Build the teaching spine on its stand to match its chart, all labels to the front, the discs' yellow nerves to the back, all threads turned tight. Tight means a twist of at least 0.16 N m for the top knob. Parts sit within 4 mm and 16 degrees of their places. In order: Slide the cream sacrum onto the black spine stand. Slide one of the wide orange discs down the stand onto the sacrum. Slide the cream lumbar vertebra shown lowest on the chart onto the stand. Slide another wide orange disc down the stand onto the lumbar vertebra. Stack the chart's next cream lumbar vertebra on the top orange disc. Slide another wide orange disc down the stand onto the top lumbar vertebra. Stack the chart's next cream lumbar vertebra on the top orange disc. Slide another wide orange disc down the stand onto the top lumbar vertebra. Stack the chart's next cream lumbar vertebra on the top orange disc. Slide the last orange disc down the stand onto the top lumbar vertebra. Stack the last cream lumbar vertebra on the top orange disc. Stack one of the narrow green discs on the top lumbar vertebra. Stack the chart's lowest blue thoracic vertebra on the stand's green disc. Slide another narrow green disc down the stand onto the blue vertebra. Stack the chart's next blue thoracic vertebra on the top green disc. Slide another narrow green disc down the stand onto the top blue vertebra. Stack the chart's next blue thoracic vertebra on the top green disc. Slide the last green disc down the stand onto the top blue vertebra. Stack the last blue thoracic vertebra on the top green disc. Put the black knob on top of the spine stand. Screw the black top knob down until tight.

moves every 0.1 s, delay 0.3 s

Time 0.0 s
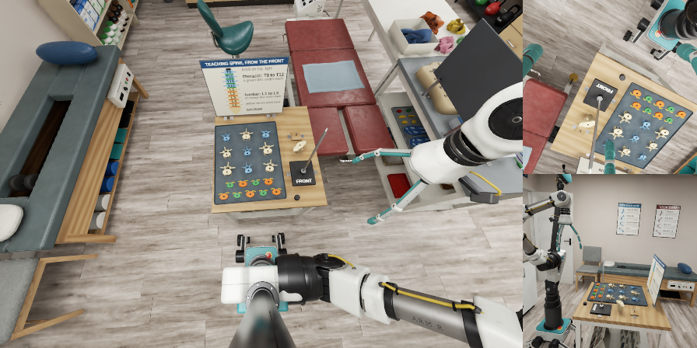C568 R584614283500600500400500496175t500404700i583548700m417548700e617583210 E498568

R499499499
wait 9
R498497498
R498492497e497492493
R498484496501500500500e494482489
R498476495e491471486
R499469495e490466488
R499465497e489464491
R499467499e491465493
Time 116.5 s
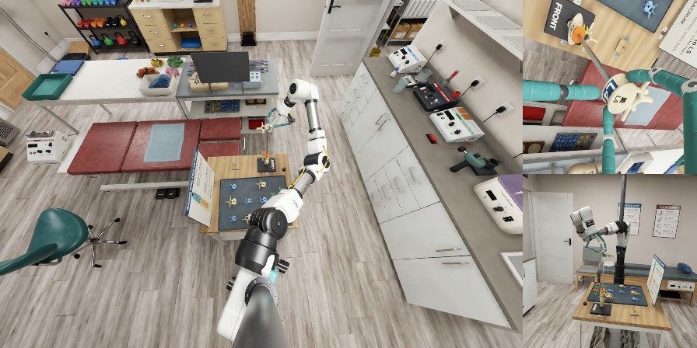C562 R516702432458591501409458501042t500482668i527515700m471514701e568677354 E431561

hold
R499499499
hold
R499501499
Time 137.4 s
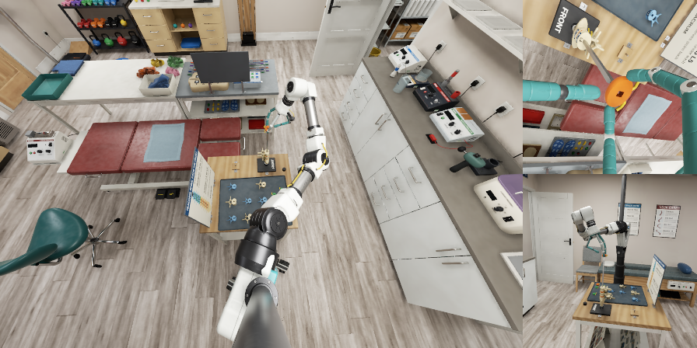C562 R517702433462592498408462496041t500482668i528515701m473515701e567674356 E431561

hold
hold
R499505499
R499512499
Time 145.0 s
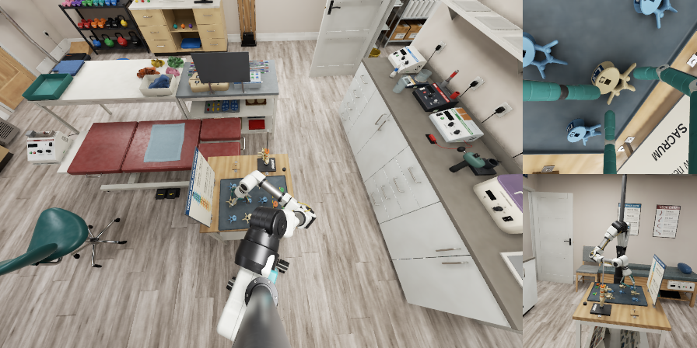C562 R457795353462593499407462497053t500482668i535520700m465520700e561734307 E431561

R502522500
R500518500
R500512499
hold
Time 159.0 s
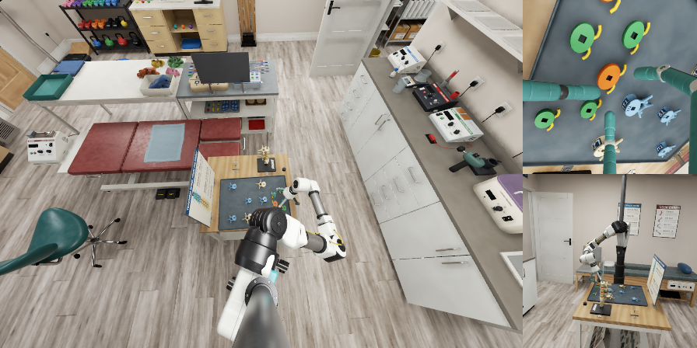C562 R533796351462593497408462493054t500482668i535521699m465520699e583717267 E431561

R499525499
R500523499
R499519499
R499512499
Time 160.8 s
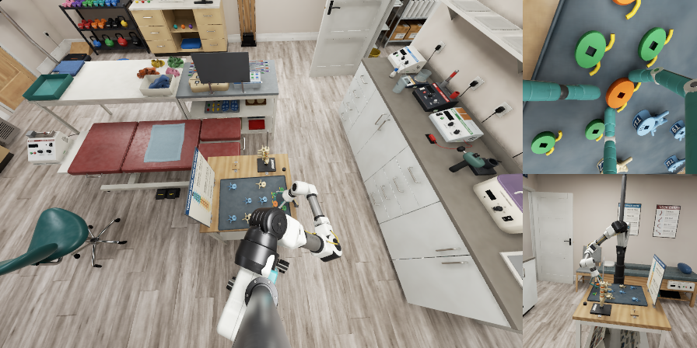C562 R533808351462593497408462493043t500482668i528516700m472516700e580721268 E431561

hold
Rm504497500
Rm505497499
Rm506497499
hold
R499499499m505497499
hold
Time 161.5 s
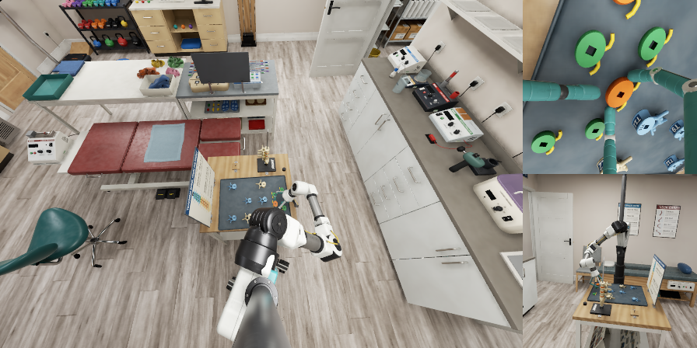C562 R533808351462593497408462493042t500482668i528516700m472516700e581721268 E431561

Ri496499500
Rm505498499
hold
hold
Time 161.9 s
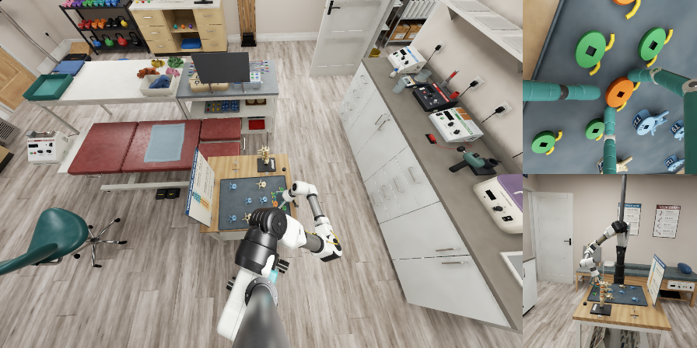C562 R533807351462593497408462493042t500482668i529516700m473515700e581721267 E431561

Ri493498499m506498499
Rm506499499
Ri492499499m507499499
Rm507500499
Rm508500499
Ri494499499
hold
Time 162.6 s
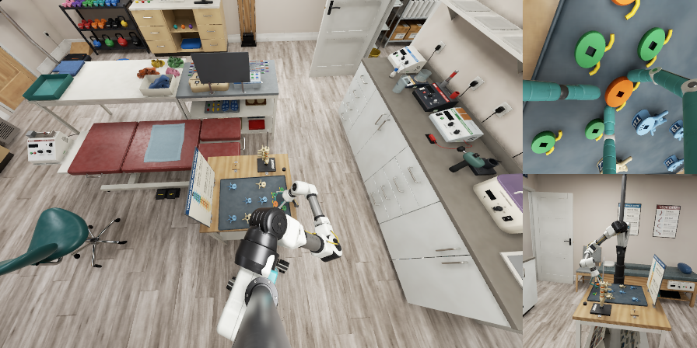C562 R533807351462593497408462493041t500482668i528515700m473515700e581721268 E431561

hold
hold
R499489500
R498478500e504496502
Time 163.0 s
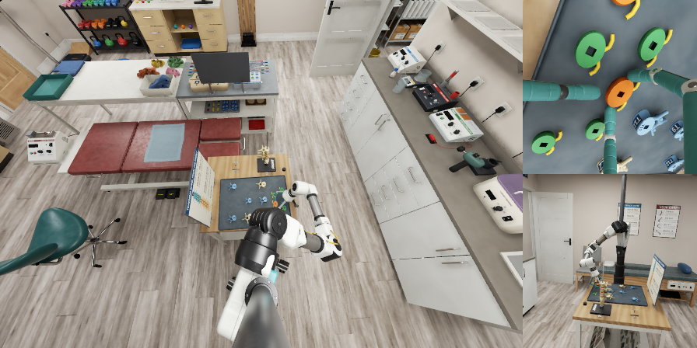C562 R533807351462593497408462493042t500482668i528516700m473516700e581721268 E431561

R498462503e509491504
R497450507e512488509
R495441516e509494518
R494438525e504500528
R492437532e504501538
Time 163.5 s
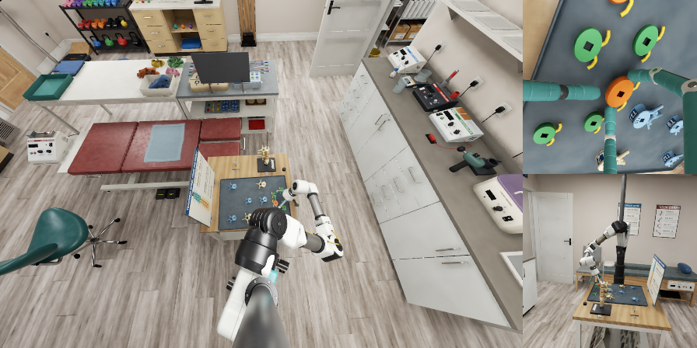C562 R533802351462593497408462493042t500482668i528515700m473516700e582719267 E431561

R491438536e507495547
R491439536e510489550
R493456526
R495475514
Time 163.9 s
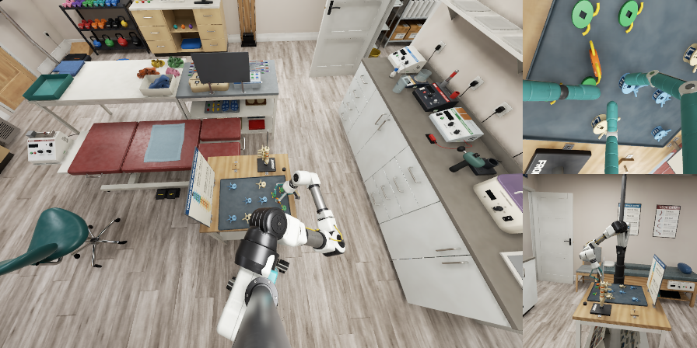C562 R532783358462593497408462493034t500482668i522515699m480515699e584718274 E431561

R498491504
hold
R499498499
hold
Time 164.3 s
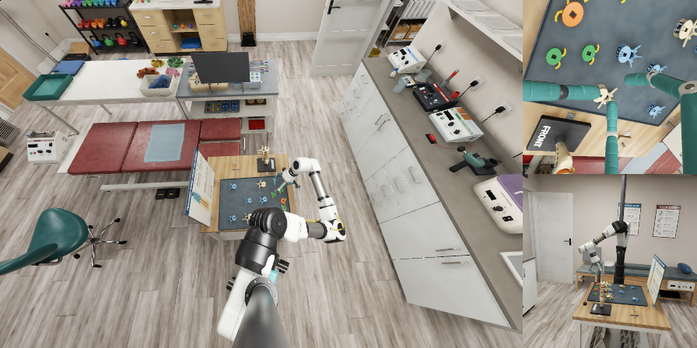C562 R530768367463593497408462493034t500482668i522515699m481515699e587715286 E431561

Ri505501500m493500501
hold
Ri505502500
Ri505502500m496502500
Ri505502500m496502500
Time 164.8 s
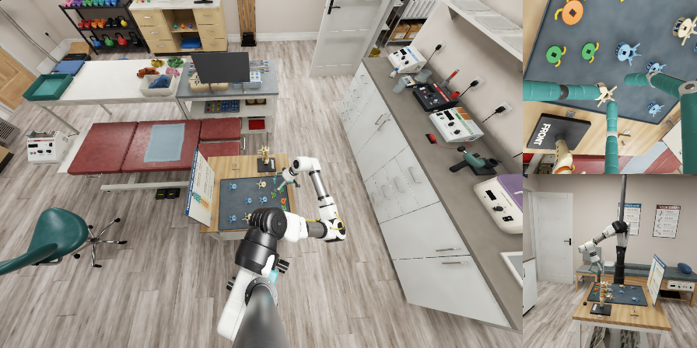C562 R530767367462593497408462493035t500482668i523515699m479515699e587714286 E431561

Ri504502500m496502500
Rm496503500
Rm496502500
Ri501501500
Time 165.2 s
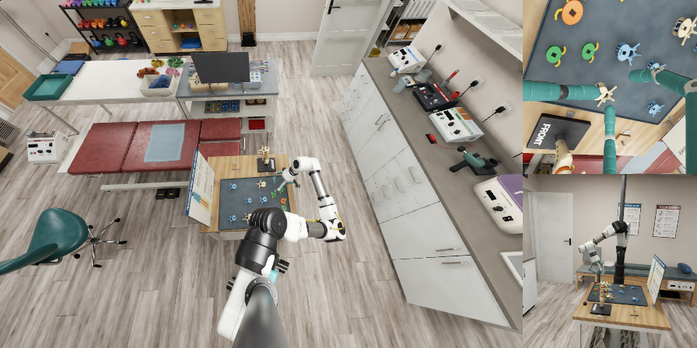C562 R530767367462593497408462493044t500482668i530517699m472516700e587714286 E431561

Rm499501500
hold
hold
Rt500494500i501500490m499500490
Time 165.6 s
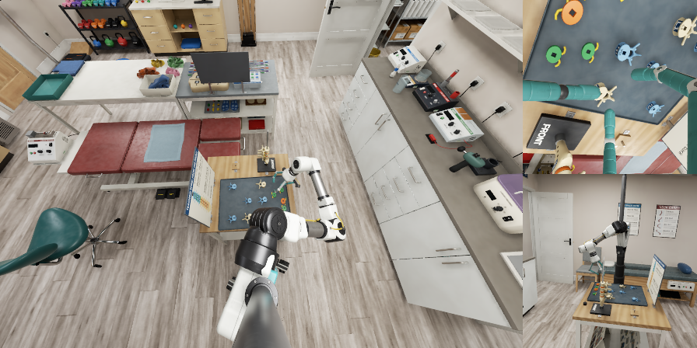C562 R530767367462593497408462493050t500482668i533519699m467519700e587714286 E431561

Ri496498475m504497475
Ri493496470m506496470
Ri493496480m507496480
Rt500501499i501501503m498501503
Rt500504498i499500506m501500506
Rt500499500i496498497m504498497
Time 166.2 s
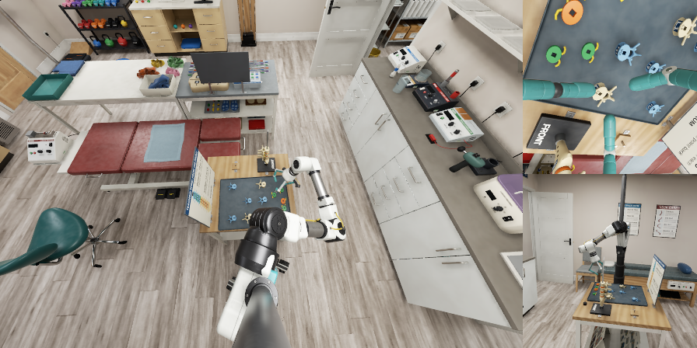C562 R530767367462593497408462493043t500476668i525515671m474515672e587714286 E431561

Rt500498501
Rm503498494
hold
Rm500500499
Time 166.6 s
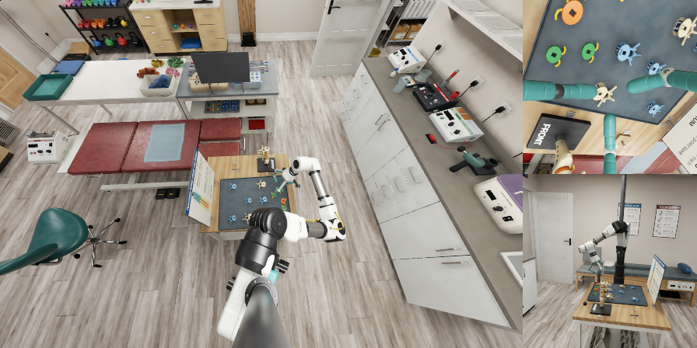C562 R530767367462593497408462493037t500477667i522513671m478513671e587714286 E431561

hold
Ri498499502
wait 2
Ri498498502
hold
Ri498499502
Ri498499502
Ri498499502
Ri498499501
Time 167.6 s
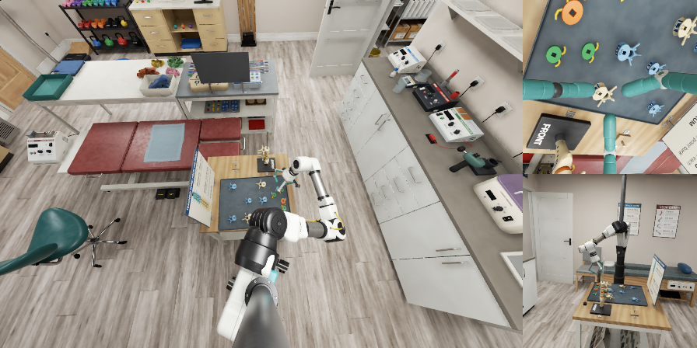C562 R530767367462593497408462493033t500475668i518510671m479512667e587714286 E431561

Ri498499501
Ri498499501
Ri498499501
Ri498499501
Ri498499501
Ri498499501
R499498499i498499501
R499495499i498499501
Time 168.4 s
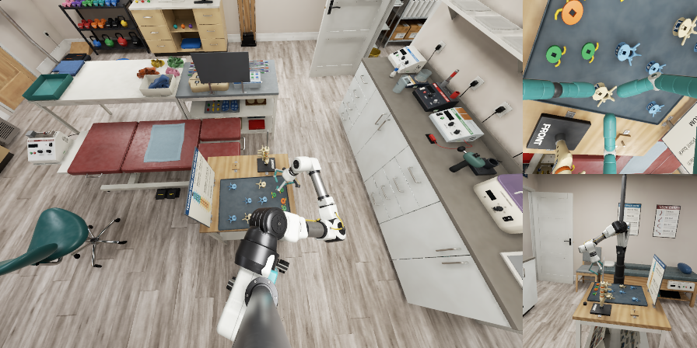C562 R530767367462593497408462493030t500475668i513508675m479512667e587714286 E431561

R499492499i498499501
R500488499i498499501
R502486499500499500500i498499501
R506488498501498500500i499499502
R510491497502497500500i500500502
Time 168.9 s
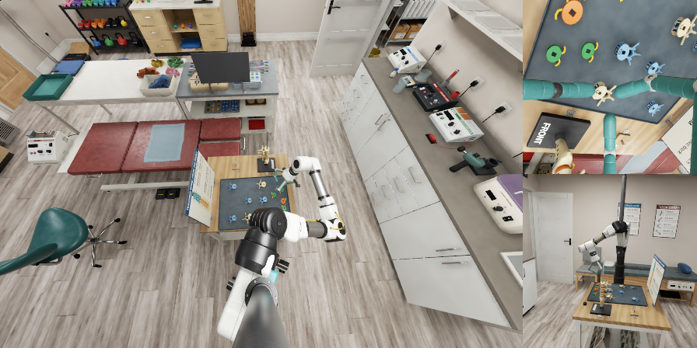C562 R530766367462593497408462493028t500475668i510506676m479512667e587714286 E431561

R513494497502496500500i501500502
R516496496502495500500i502501502
R518498496502494500500i502501502
R519499496502494500500i502501502
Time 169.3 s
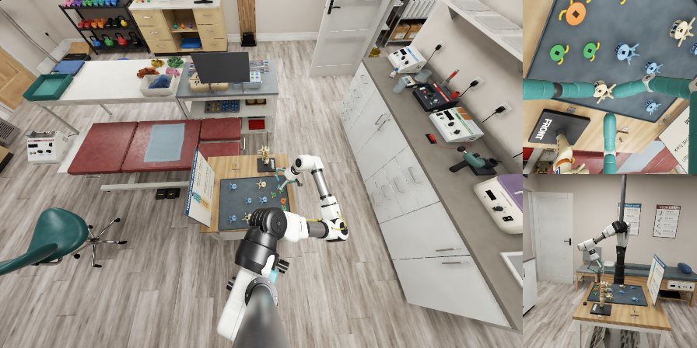C562 R532762367462593497408462490027t500475668i509506679m479512667e588712286 E431561

R519499496503495500500i502501502
R518502496503495500500
R516513496502495500500i502501502
R513531496502496500500
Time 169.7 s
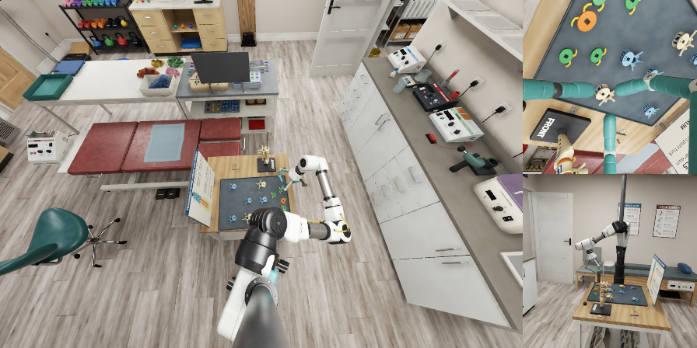C562 R538762366462593497409462484029t500475668i512507681m479512667e590710283 E431561

R509560497i502501502e486520493
R506581498501498499500e479529494
R502585498i502501502
R500572498
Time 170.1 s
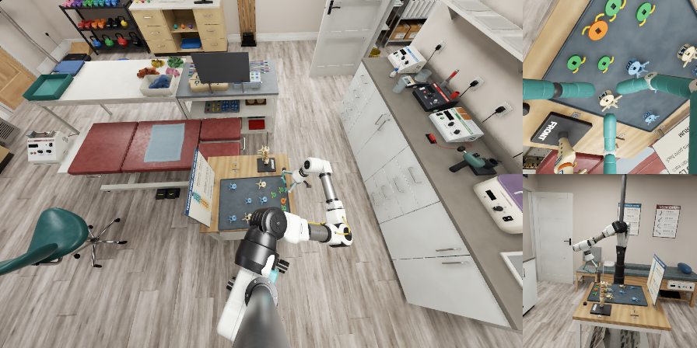C562 R544768365462592497410462478030t500475668i514508683m479512667e590709280 E431561

R499545499i502501502
R499522499i502501502
hold
Ri502501502
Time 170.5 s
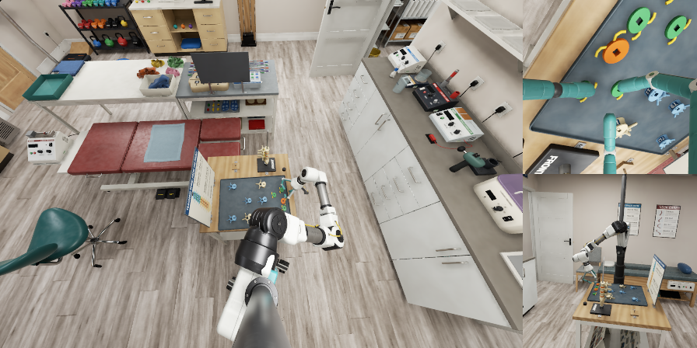C562 R545793365462592497410462477032t500475668i516509685m479512667e584718278 E431561

Ri502501502
hold
Ri502501502
hold
Ri502501502
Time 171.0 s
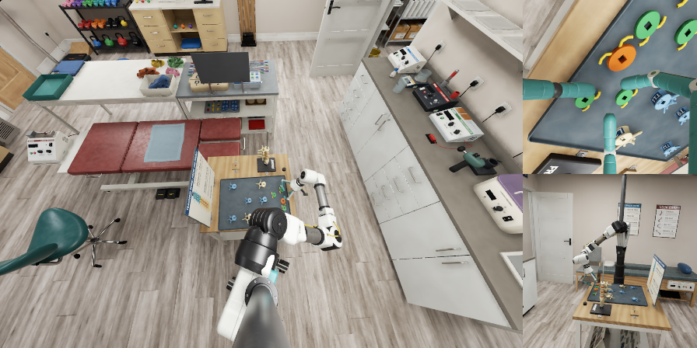C562 R545797365463593497410463477035t500475668i520511689m479512667e583720278 E431561

Ri502501502
Ri502501502
Ri502502502
Ri502502501
Ri502502501
Ri502501501
Ri502501501
Ri502501501
Ri502501501
Ri502501501
Ri502501501
Ri502501501
hold
Ri501501501
